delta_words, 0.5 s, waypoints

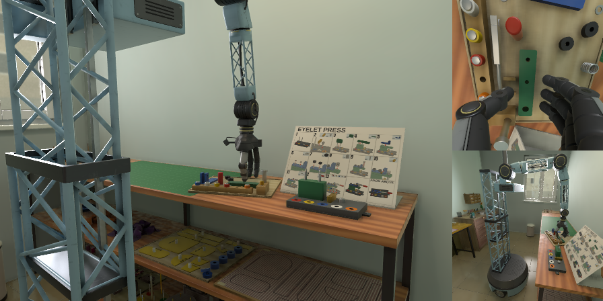R 87 269 1335, 1 100 4, 32 -4 95, 53, tips 0 -39 176, 30 37 178, 0 37 179, -30 37 178. Base. Camera 332, 0 12 99, 100 1 0

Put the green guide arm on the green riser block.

R down 27 near 1 open 1t500500500i500500500m500500500r500500500 B500500500
